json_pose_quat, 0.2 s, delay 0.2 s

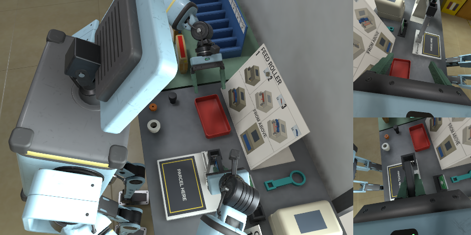R 428 -83 1014, -12 62 -77, 98 20 1, 14. L 410 248 1002, 16 -76 -63, -98 -21 0, 94. Base. Camera 313 -422 1875, -2 52 -85, 100 3 -1
{"right": {"position": [0.428, -0.083, 1.014], "rotation": [0.258, -0.594, -0.731, -0.216], "gripper": 0.014}, "left": {"position": [0.410, 0.248, 1.002], "rotation": [0.272, 0.700, -0.568, 0.336], "gripper": 0.094}, "base": [0.000, 0.000, 0.000]}

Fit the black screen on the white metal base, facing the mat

{"right": {"position": [0.428, -0.083, 1.004], "gripper": 0.001}}
